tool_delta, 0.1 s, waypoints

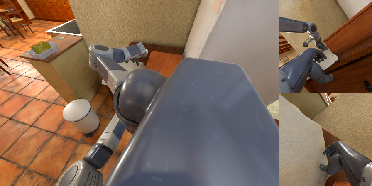R -32 510 767, 21 94 28, -58 -11 80, 36, tips 15 22 124, 21 72 126, 4 72 125, -12 73 122, -28 75 109. L -20 521 482, 6 80 60, -7 60 -80, 60, tips 15 -9 124, 21 -84 125, 4 -84 125, -13 -85 121, -28 -87 109. Camera 536, 0 76 64, 100 0 0

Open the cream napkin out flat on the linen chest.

R469490522500500499501t500500500i500501500m500500500r500500500l500500500 L505497492501499500499t500500500i500501500m500500500l499500500
